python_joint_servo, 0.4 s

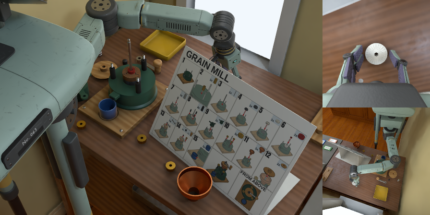R joints -15 96 91 92 95 78 133, 751 -318 24, 22 -13 -97, -51 -86 0, 70. Torso joints 611. Base. Camera -304 -573 1004, 61 30 -73, 44 -90 -1
arm.servo_j([-0.257, 1.678, 1.594, 1.602, 1.656, 1.366, 2.315])
arm.gripper.move(0.070)
torso.move(0.611)
base.move(0.000, 0.000, 0.000)

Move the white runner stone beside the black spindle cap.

arm.servo_j([-0.259, 1.679, 1.594, 1.605, 1.656, 1.366, 2.313])
arm.gripper.move(0.048)
